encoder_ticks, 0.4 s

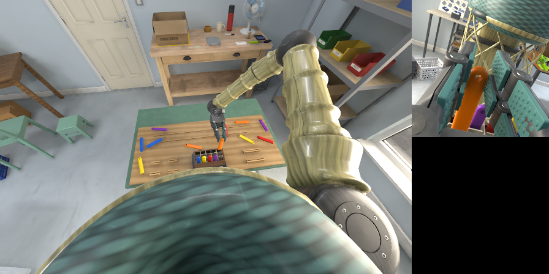R joints 101 28 31 95 -13 -105 30, 491 -207 229, -99 12 0, 12 99 5, 21. Torso joints 832. Base. Head -15 57. Camera 118 -19 847, 53 -14 -83, -26 -97 0
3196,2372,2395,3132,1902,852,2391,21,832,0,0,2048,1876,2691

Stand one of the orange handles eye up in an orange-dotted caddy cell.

3204,2381,2383,3191,1898,900,2395,0,832,0,0,2048,1876,2691
